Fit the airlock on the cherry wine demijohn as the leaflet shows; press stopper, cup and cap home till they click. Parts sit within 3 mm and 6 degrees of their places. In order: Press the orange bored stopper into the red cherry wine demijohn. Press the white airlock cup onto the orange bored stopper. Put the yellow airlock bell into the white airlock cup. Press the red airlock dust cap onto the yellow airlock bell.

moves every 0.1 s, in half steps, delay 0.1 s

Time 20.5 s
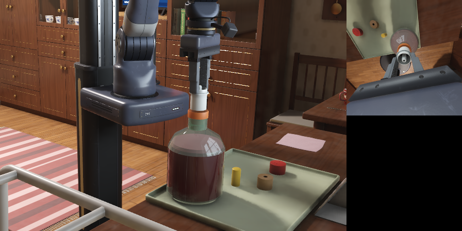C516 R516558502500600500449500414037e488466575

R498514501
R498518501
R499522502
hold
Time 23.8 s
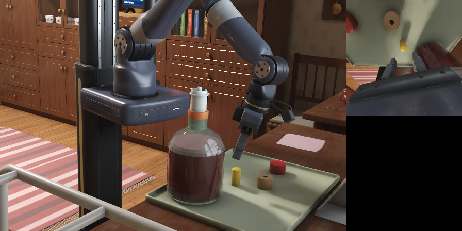C516 R543603518473596506478500402046e518490562

hold
hold
R502522499
R505546497
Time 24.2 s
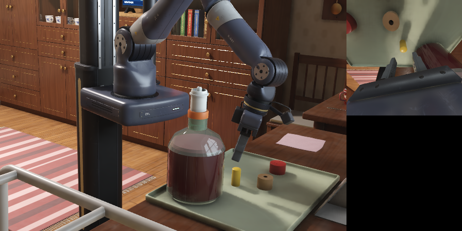C516 R544605517473596506478500402046e519492561

R502548499
R498536499
R498520501
hold
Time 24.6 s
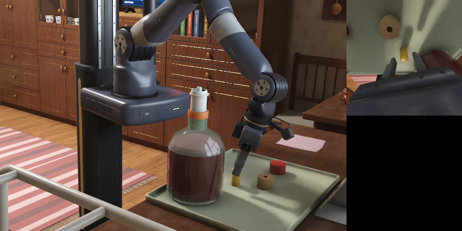C516 R544613517473596506478500402046e521497559

hold
R498498501498500499460
R498498499498500499460
R500498500500500500460
R498500501500500500464
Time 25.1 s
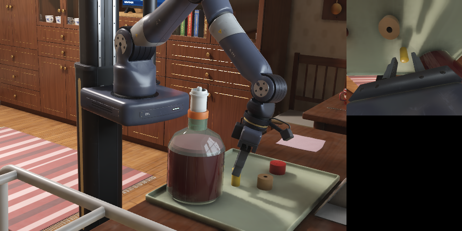C516 R544613517473596506478499402031e521497559

hold
hold
hold
hold
R498480501
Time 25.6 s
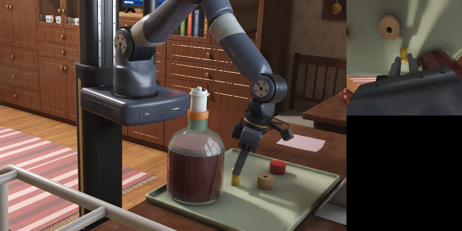C516 R544613517473596505478499402021e521497559

R498456501
R498432499
R496418499
R493406496
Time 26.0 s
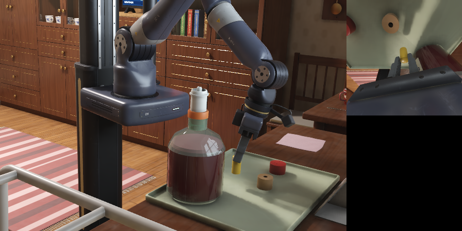C516 R544602517473596505478499402021e519492562

R487400494
R485396494
R483400493502498501500
R478398490
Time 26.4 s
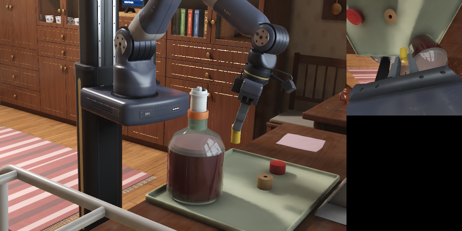C516 R541578515473596506479500402021e511479569

R474400488
R470402487
R465406484
R457410477
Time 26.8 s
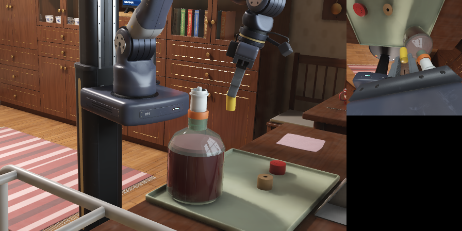C516 R536558513473596506479500402021e505473572

R451418475
R440432470
R433452466
R440476470
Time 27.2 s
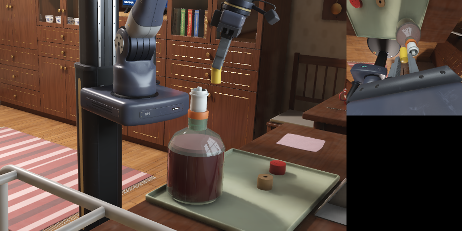C516 R524542507473596506479500402021e498469574

R454494478
R474502488
hold
hold
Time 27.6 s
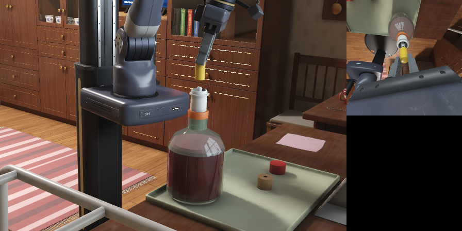C516 R516541502473596506479500402021e494469573

hold
R498512499
R498526499
R500528500
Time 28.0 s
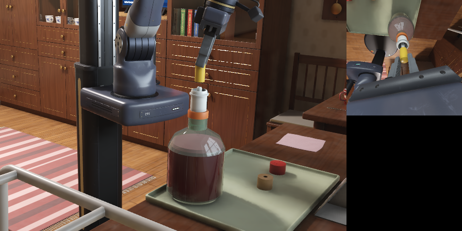C516 R516543502473596506479500402021e494469572

R499524502
R499524502
R499526502
R499524502
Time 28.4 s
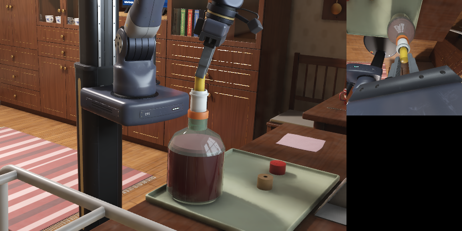C516 R516550502473596506479500402021e495470571

R498520501
R498516501
R498514501
R499512502
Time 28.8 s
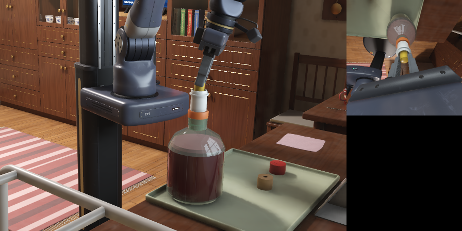C516 R516554502473596506479500402021e495471570

R499510502
hold
R498500501
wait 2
R498500501500500500511
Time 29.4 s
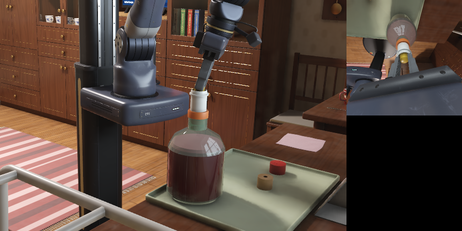C516 R516555502473596506479500402021e495471570

hold
hold
hold
R500486500500500500531
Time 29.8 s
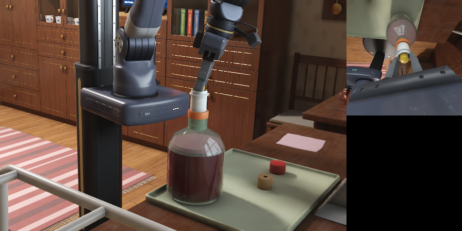C516 R516555502473596506479500402032e495471570

R501464502
R512460510501500498500
R529476523499500496500
R550504535497500495500
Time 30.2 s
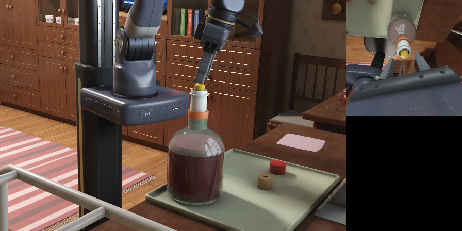C516 R518549503474596506479500402063e496469572

R569530549498500491500
R580548554499500489500
R578556554497500489500
R576562553497500489500
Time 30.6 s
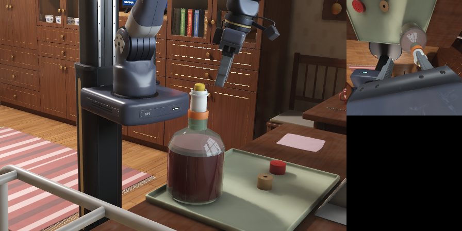C516 R534557514480598504479500402063e501469576

R573562550499502487500
R569564549499502487500
R569568549497500489500
R568570547497500489500
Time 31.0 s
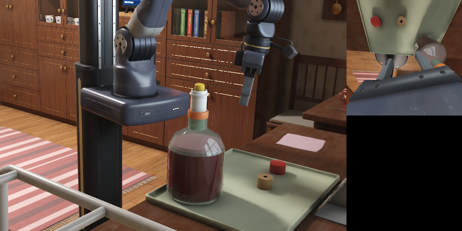C516 R550571525488599503478500402063e509472578

R566572544498500487500
R564576544498500487500
R563580543498500487500
R555580539499500489500
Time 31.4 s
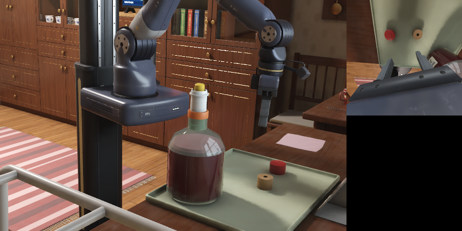C516 R565588534496600501478500402063e519478578

R548580535
R538574528499500498500
R522562517
R508540509
